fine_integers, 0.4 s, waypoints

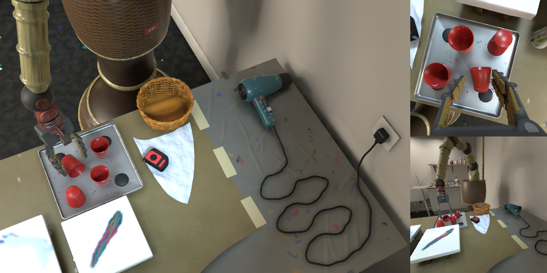R 414 -485 48, 26 0 -97, 2 -100 1, 70. Base. Camera 1131 -662 1370, -34 36 -87, 66 75 5
41383,-48477,4769,31076,400,4081,7008,0,0,0

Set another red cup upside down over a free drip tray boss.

40863,-48269,4165,29564,338,10689,7008,-7,7,0
